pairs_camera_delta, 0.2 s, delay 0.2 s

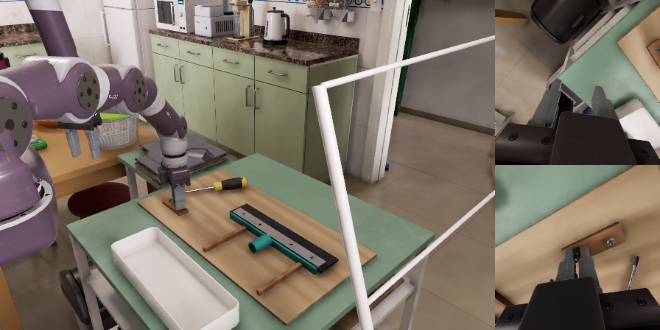R -188 105 1105, 1 90 43, -40 -39 83, 10. L -426 -33 1055, 1 90 44, 98 8 -19, 46. Base. Camera 616, -1 -90 -44

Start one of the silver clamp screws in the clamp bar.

R: position x=+21 y=-34 z=-27 rotation rx=+0.1 ry=-0.9 rz=-0.5 grip=-9 | L: position x=+0 y=+0 z=+0 | base forward=+0 left=+0 turn_left=+0.0
